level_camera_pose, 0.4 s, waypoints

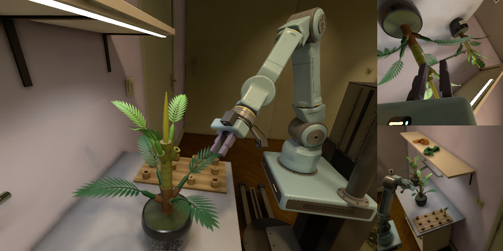R 88 224 381, -53 65 -54, 48 -29 -83, 23. Base. Camera 1313, 1 38 92, 100 -3 0
R522556345447565446548471417023 B500500500

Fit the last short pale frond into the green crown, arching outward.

R511552374451573453535466412023
